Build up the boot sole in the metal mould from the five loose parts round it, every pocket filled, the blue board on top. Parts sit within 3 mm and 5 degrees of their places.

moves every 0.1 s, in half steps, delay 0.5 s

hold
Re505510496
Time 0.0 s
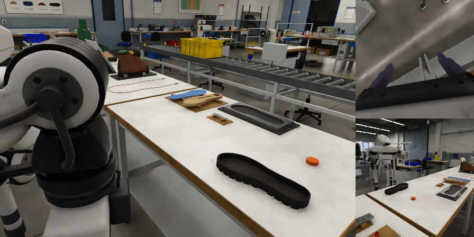C523 R479571298500600501474499597110e395547287

Re513524489
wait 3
B502501501
B508502505
B518505511
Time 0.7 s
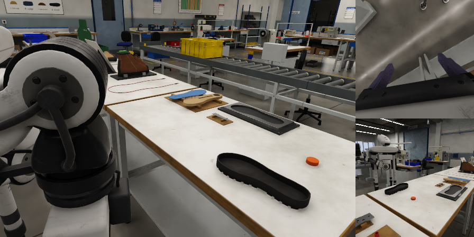C523 R479571298500600501474499597110e396549286

B528509517
B538512523
B546515528
B553517533
B558519536
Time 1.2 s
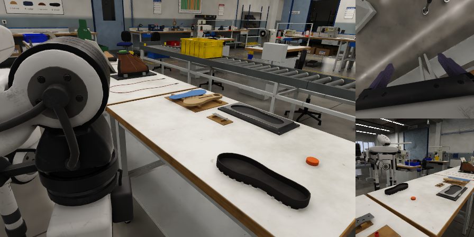C523 R480571299500600501474499596110e398550287

B562520539
B564521540
B566522541
B565522541
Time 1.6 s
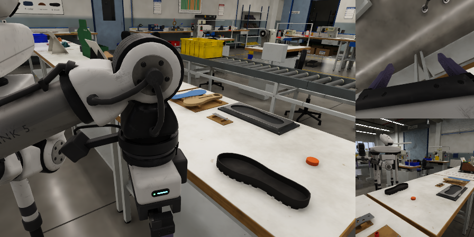C523 R496571317500600501467499595110e415550298

B563521540
B559520537
B554518533
B548515529
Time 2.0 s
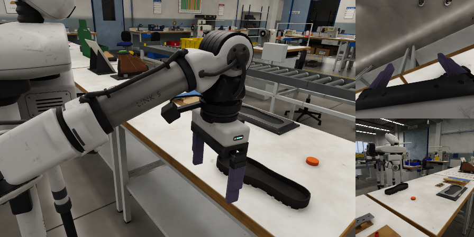C523 R522571349500600501457499590110e444550322

B540512525
B531510520
B522507514
B512503507
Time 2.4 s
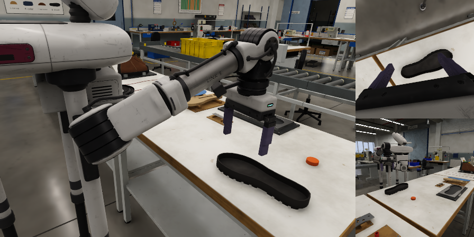C523 R545571386500600501447499585110e471550350

hold
hold
hold
hold
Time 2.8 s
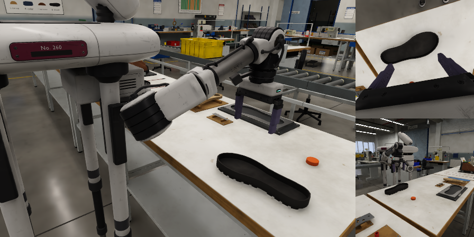C523 R558571411500600500440500580110e486550369

hold
hold
R504504495498492501500e498488504
R511510491496482505500e498478508
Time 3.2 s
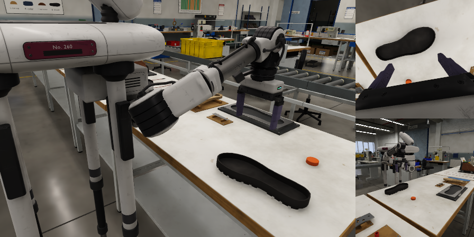C523 R560571415500600501439499580110e489550372

R518520484493466507500e506480510
R525528477489450509497e520494509
R530536469486438511500e523496509
R531540466483430511495e523504507
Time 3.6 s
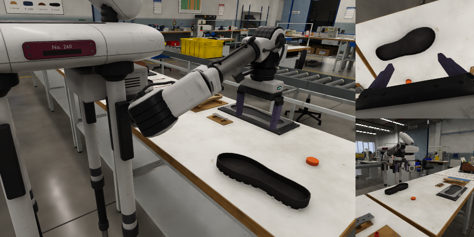C523 R560571415500600501439499579110e489550372

R526540470481426507500e514506503
R521540473479426504500e502506499
R516540476479426501500e490510492
R509540477478426500497e480520484
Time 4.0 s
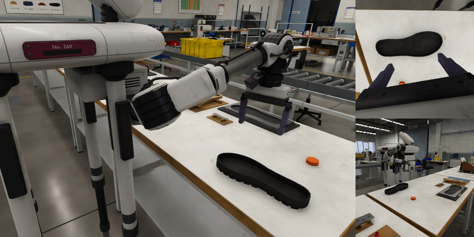C523 R564576411495600494419500558110e490546374

R503540479479426497500e467526478
R499538484481432496500
R497524492488456496500e480544480
Re505556485
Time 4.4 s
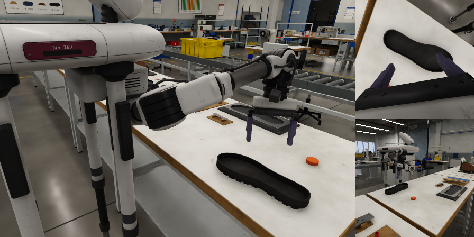C523 R570585405498597477400500509105e494547375

Re520562490
Re525562494
R500500500500500500500e524560497
R496510498496484498500
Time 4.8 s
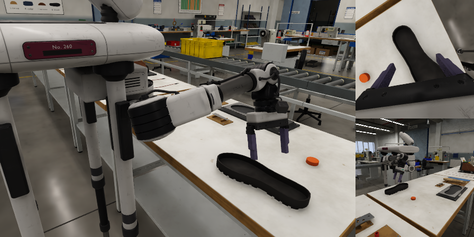C523 R570593401515593467409500459102e488552371

R492522495492462495500e473548487
R492522495490460495500e475564487
R493516497492470495500e489564493
R497508499496484498500e493540497
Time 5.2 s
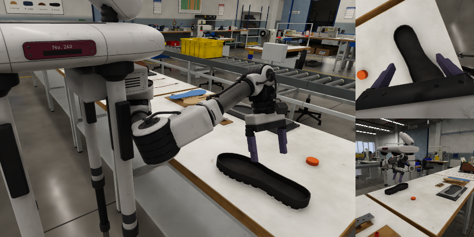C523 R570593401516593467410500456102e490565369

Re500518500
R500500500
R500502500500500500500
hold
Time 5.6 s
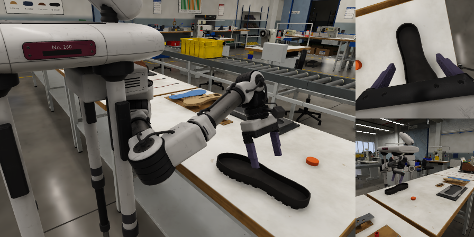C523 R569597400527590467422500437102e488577367

R499510503
R502522506500498500500e504522502
R502540511e504540502
R503554512501496502500e498544501
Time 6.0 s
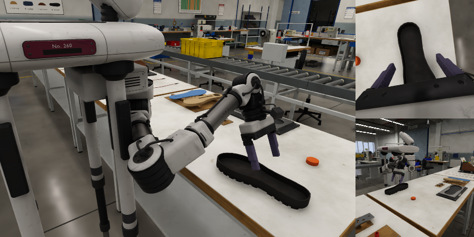C523 R569598400529590467425500434102e488582367

R502554511e493534500
R500544504e494536502
R499532503e502536506
R501522502
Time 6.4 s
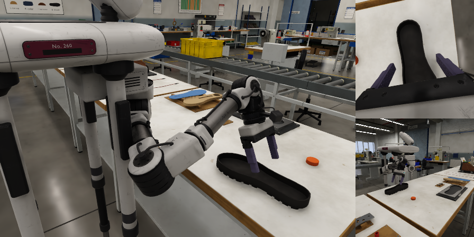C523 R569601401530590468426500433102e488584367

R500512500
hold
hold
R500500500500500500460
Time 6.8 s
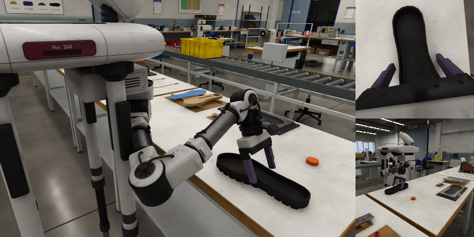C523 R569611402529590468427500432102e487592367

R500500500500500500460
R500500500500500500460
hold
R500500500500500500460
R500500500500500500490
R500500500500500500490
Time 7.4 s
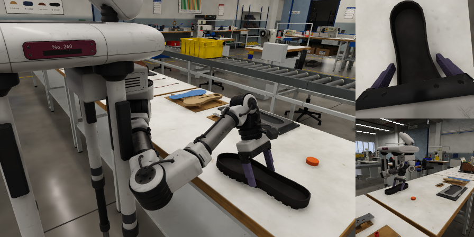C523 R569614402529590468427500432102e487596368

R500500500500500500490
R500502500500500500490
R501502502500500500490
R501502502500500500490
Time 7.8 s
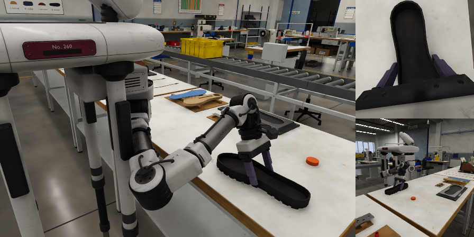C523 R569614402529590468427500432083e487596368

R500502500500500500490
R500502500500500500490
R500502500500500500490
R500502500500500500490
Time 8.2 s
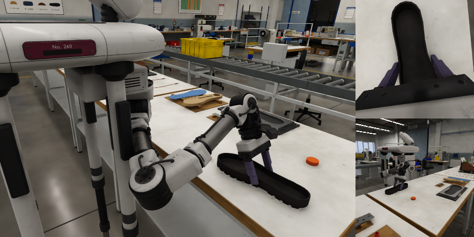C523 R569613402529590468427500432078e487596368

R500502500500500500490
R502500499500500500490
R502500499500500500490
R500498500500500500490
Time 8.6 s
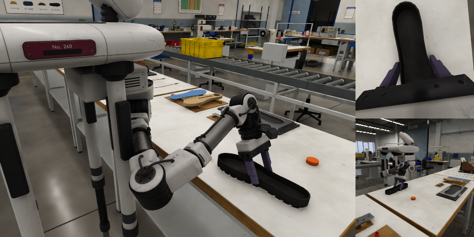C523 R569613402529590468427500432072e487596368

R500492500500500500490
R500478500500500500490e503478498
R500454500500500500490e503454493
R500436504e502428492
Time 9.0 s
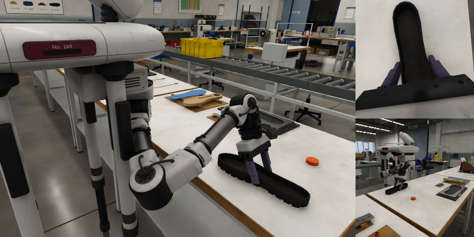C523 R569614402529590468427500432068e487596368

R506428520
R513430539
R523446566500502500500e529358520
R529464591e526318533
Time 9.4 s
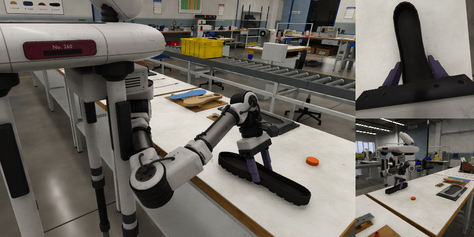C523 R569611402529590468427500432065e487594368

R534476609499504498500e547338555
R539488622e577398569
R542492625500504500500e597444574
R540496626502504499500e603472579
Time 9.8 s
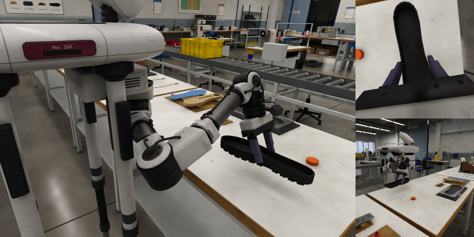C523 R571597408529590469427500432064e492581368

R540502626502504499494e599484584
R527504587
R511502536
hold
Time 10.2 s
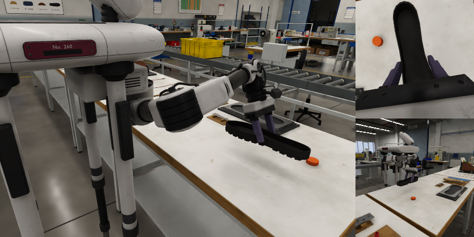C523 R579593431529590467425500434059e503550378

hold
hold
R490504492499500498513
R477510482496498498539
